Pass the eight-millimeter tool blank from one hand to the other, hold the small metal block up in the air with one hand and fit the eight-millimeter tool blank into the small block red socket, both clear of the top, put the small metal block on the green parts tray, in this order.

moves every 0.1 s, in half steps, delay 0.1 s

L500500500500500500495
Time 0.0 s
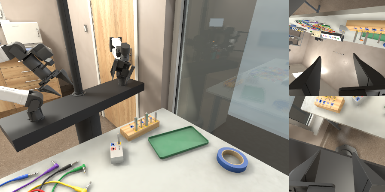C526 R412577428558581508454541421075 L464586475499539408594532512075

R502498502504504502500 L504494494500498504500
R502494504508508505496 L509484487497496508493
R504490504515516511500 L520482475503490518500
R506486504523528518495 L533482464508484531495
R510482505532540523500 L544486455515476543500
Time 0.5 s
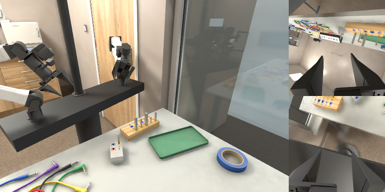C526 R413576428556582508449542425068 L467588474500544410591537518059

R511484509540550527500 L552498452524470556494
R513488511544556531500 L554508450529466564500
R517490513548560534496 L556514448533464571495
R519492515550562534500 L556512448533462573500
R521494516550564532500 L554510448533462573494
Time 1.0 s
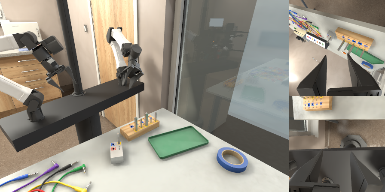C526 R417573429544589510423544454064 L479591465501560420568558544048

R523496518550564532500 L552512448534462575500
R527498518550566534496 L552514450536460575495
R531498518550566534500 L550518454538460577500
R533498517550568532500 L549520456538458577495
R537498517550568532500 L549520458540458577500
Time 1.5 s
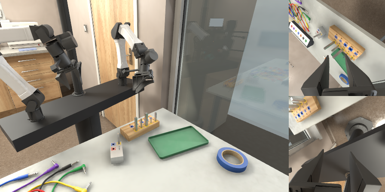C526 R424573430534593518407535492060 L491594456493571430534567566032

R539500515550568534500 L549520460542458579494
R541500513548564532500 L547520459542458579500
R541500511544560529500 L547518461542456579500
R533500511538550525500 L545520463544456582500
R523498512531540520500 L543520465544456582500
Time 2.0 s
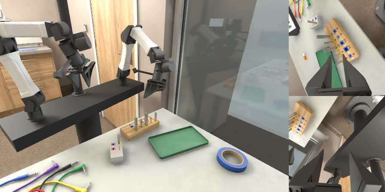C526 R433574430526592530408514537060 L505598445476579443487555582026

R511496513523528516500 L543520463546456582500
L543520465546456584500
R499494510 L539518467546458582500
L536516471542460577500
R500496504 L524512480539466569500
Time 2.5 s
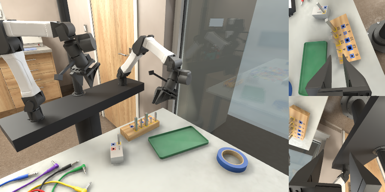C526 R435574431524591534412505547060 L517602436457576452451526584026

L513508487532472557500
L500502496525480544500
hold
L494498502
hold
